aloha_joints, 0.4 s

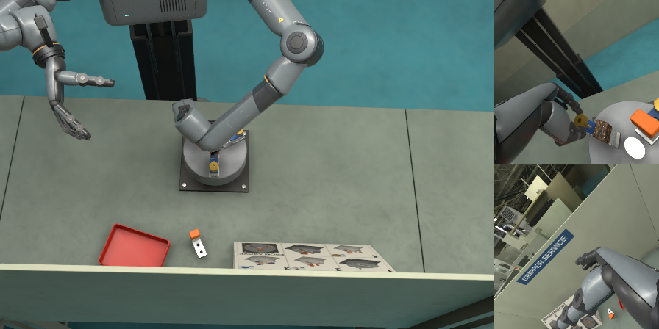R joints 30 65 11 127 -113 71 -62, 517 -137 628, 47 85 -22, 81 -52 -28, 96, tips 17 -13 122, 29 106 123, 6 107 125, -18 107 121. L joints 78 47 -103 97 -58 71 60, 341 59 180, 0 1 -100, 98 17 0, 10, tips 16 -27 124, 25 -64 125, 6 -44 64, -13 -42 57. Torso joints 878. Camera 1108 42 1641, -38 10 -92, 15 99 5
[1.361, 0.812, -1.799, 1.690, -1.014, 1.234, 1.052, 0.11, 0.016, -0.027, 0.124, 0.025, -0.064, 0.125, 0.006, -0.044, 0.064, -0.013, -0.042, 0.057, 0.523, 1.126, 0.194, 2.222, -1.965, 1.234, -1.076, 1.00, 0.017, -0.013, 0.122, 0.029, 0.106, 0.123, 0.006, 0.107, 0.125, -0.018, 0.107, 0.121, 0.878]

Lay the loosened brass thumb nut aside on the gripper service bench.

[1.387, 0.822, -1.779, 1.683, -0.990, 1.270, 1.054, 0.00, 0.019, -0.043, 0.119, 0.024, -0.048, 0.120, 0.006, -0.044, 0.064, -0.013, -0.041, 0.057, 0.522, 1.126, 0.196, 2.223, -1.964, 1.234, -1.077, 1.00, 0.017, -0.013, 0.122, 0.029, 0.106, 0.124, 0.006, 0.107, 0.125, -0.018, 0.107, 0.121, 0.878]
